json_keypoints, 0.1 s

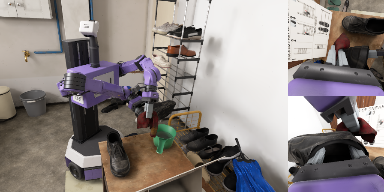R 547 -87 766, 96 -12 -26, -14 -99 -6, 75. L 580 -161 799, 20 -41 -89, -79 47 -40, 10. Base. Camera 951 -834 1277, -46 77 -43, 84 54 6
{"right": {"points": [431.8, -73.1, 797.6, 553.3, -40.2, 768.8, 540.0, -134.5, 762.9]}, "left": {"points": [556.1, -111.4, 905.2, 568.1, -153.6, 792.5, 592.0, -168.0, 804.6]}, "base": [0.0, 0.0, 0.000]}

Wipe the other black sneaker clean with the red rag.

{"right": {"points": [430.8, -73.5, 797.3, 553.6, -30.1, 771.3, 538.9, -142.9, 763.6]}, "left": {"points": [561.6, -96.0, 912.9, 575.3, -140.2, 801.4, 595.8, -152.5, 811.9]}, "base": [0.2, -0.1, 0.000]}
